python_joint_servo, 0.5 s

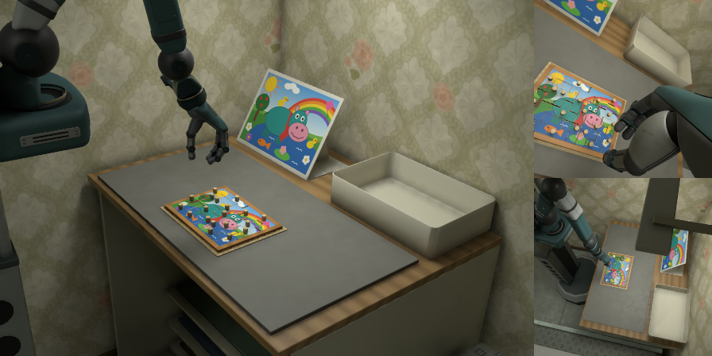R joints 12 25 143 -9 0, 395 -55 230, -27 5 -96, 94 -20 -28, 27, tips 15 26 125, 21 68 125, 4 68 125. Torso joints 808. Camera -152 -1271 850, 46 77 -45, 86 -50 2
arm.servo_j([0.208, 0.445, 2.496, -0.166, -0.004])
arm.gripper.move(0.027)
arm.move_thumb(0.015, 0.026, 0.125)
arm.move_index(0.021, 0.068, 0.125)
arm.move_middle(0.004, 0.068, 0.125)
torso.move(0.808)

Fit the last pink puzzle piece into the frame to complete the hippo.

finish()
